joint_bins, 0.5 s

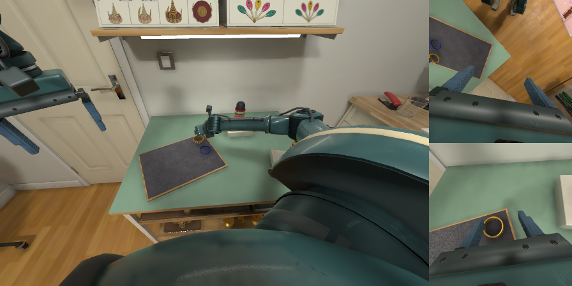R joints 56 58 -75 91 26 -49 -110, 607 -379 877, 72 -19 -67, -25 -97 0, 74. L joints 109 18 -86 80 -74 102 -116, 478 49 1150, 0 0 -100, 0 100 0, 110. Torso joints 417. Base. Head -38 43. Camera 94 -51 1350, 57 -45 -68, -62 -79 0

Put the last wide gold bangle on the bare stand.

129 116 126 120 126 130 124 171 128 128 128 128 128 128 128 255 128 128 128 128 128 128
